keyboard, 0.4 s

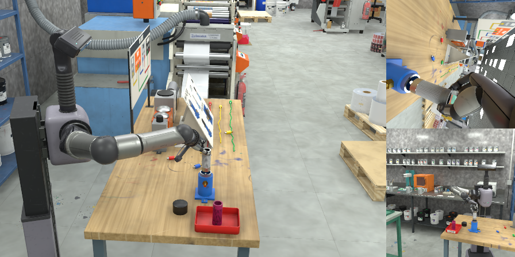R 64 744 1481, 70 68 22, -29 0 96, 17, tips 13 19 104, 12 60 105, 5 38 53, -9 36 47. Base. Camera 945, 1 40 92, 100 -2 0

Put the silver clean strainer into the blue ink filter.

> a1 f11 s1 i1 x15
